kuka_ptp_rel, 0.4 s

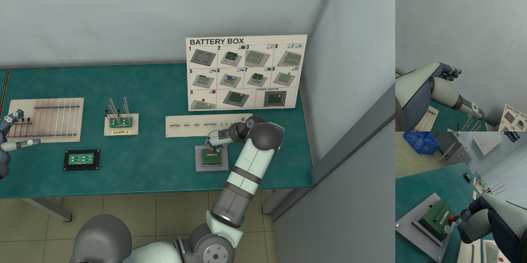R joints 120 43 -25 86 -60 -38 -88, 420 -360 54, 6 21 -98, 29 93 22, 0, tips 18 37 68, 14 41 105, 5 37 62, -8 33 55. L joints 144 68 31 126 -14 13 1, 526 147 388, 29 -95 -9, -95 -28 -13, 81, tips 13 10 103, 18 -89 104, 3 -89 105, -11 -90 102. Torso joints 697. Base. Camera -4 -146 1279, 38 -14 -92, -33 -94 0

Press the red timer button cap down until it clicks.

R: PTP_REL {A1 -3.85, A2 1.60, A3 2.76, A4 -2.82, A5 -0.19, A6 0.04, A7 -0.49}
L: PTP_REL {A1 -0.48, A2 -0.66, A3 0.18, A4 -0.45, A5 -0.30, A6 0.08, A7 0.27}
